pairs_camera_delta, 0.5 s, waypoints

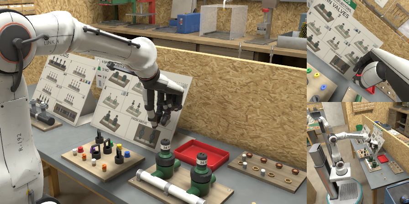R 15 63 1086, -1 93 38, 57 -31 76, 14, tips 21 49 177, 33 84 178, 9 84 178, -14 57 93, -31 55 85. Base. Camera 581, 0 -94 -35

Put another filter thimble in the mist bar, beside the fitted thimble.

position x=+190 y=+44 z=-38 rotation rx=-1.5 ry=+12.6 rz=+4.3 grip=-1 thumb thumb_x=+0 thumb_y=+0 thumb_z=+0 index index_x=+0 index_y=+0 index_z=+0 middle middle_x=+0 middle_y=+0 middle_z=+0 ring ring_x=+0 ring_y=+0 ring_z=+0 little little_x=+1 little_y=+1 little_z=-1
